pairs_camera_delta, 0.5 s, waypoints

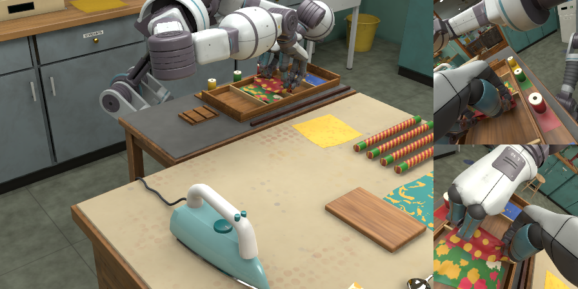R 246 -210 1842, -14 90 41, 78 -16 61, 0, tips 21 51 152, 29 68 154, 6 65 153. L 182 -257 1918, -19 87 45, 77 -15 62, 0, tips 22 -51 152, 30 -68 154, 6 -63 152. Base. Camera 808, 0 -86 -51

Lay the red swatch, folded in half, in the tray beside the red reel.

R: position x=+11 y=+1 z=+10 rotation rx=+0.1 ry=+0.1 rz=-0.1 thumb thumb_x=+4 thumb_y=+18 thumb_z=-7 index index_x=+0 index_y=-15 index_z=-6 middle middle_x=+0 middle_y=-3 middle_z=-1 | L: position x=+11 y=+1 z=+10 rotation rx=+0.1 ry=+0.0 rz=+0.0 thumb thumb_x=+2 thumb_y=-18 thumb_z=-7 index index_x=-1 index_y=+13 index_z=-6 middle middle_x=+0 middle_y=+3 middle_z=-1 | base forward=+0 left=+0 turn_left=+0.0
